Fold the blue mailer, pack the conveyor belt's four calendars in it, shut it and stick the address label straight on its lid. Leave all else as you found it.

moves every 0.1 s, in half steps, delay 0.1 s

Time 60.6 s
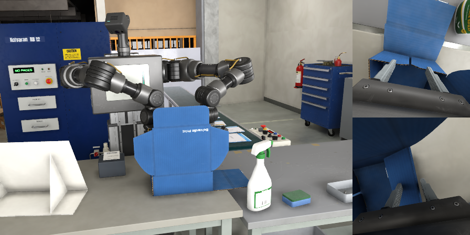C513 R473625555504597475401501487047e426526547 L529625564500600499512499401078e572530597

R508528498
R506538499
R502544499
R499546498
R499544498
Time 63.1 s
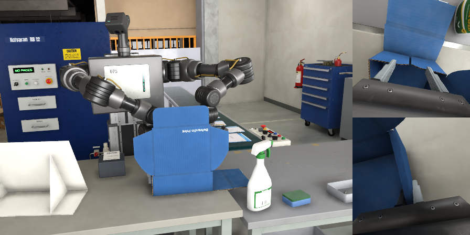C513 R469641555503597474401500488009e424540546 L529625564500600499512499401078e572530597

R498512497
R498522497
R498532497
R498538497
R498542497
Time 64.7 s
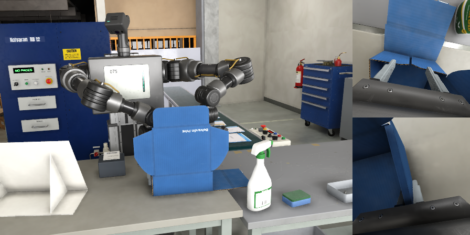C513 R469643555503597477401500488009e422545545 L530623564500600500512500401079e573527599

R494500494 L523454512500544500460
R463500490 L524478513500556500460
R430502481496498500500 L522502510500558500460
R414504477497496499500 L514526503500558500469
R408504476497496499500 L507544500500558500500e502520499
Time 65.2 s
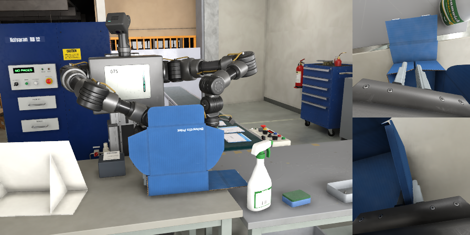C513 R462642553503597476401500487009e416544542 L535615567500600500475500403016e576523604

R408504476496496500500 L505552501500558500500e500524496
R411504477496496500500 L505552501500558500500e499526494
R409504478496496500500 L507554500500560500500e499528494
R415504479496496500500 L505554501500560500500e499526494
R445510487 L504552500498558501500
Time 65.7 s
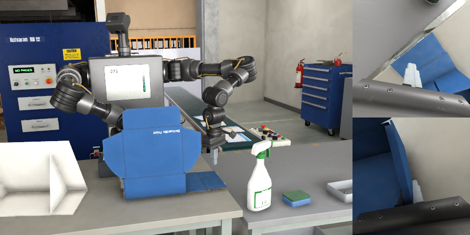C513 R439642548504597476401500484009e395542533 L537628567500600501428500430000e576530602

R477516493 L505552501498560501500
R496516498496498500500 L508554502497560499500
L508552502499554498500
L504536500500534500500
L500520500
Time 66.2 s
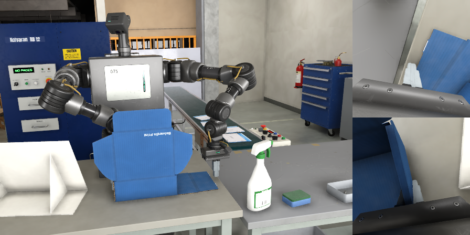C513 R432643546504597478401500483009e387542532 L539642568500600500403500477000e575537601

L500512500
L500510500
L500510500
hold
hold
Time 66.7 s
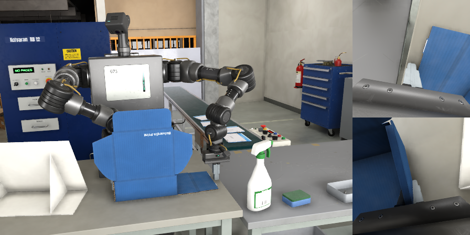C513 R432643546504597478401500483009e388542532 L539645568500600500402500483000e575539601

R496514498 L496508493500500500500
R496516498 L490506487
L482504485
L478504487
hold
L491502496
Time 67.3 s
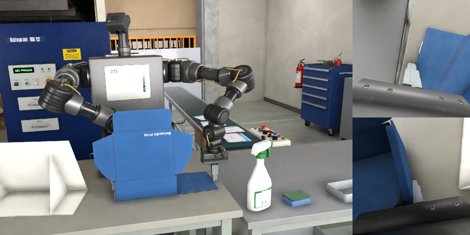C513 R432643546504597478401500483009e387542532 L537645566501600500402501483000e573539599

L491494496
L491480496e498484497
L486462497e502468499
L479450496
L471446494501502502500
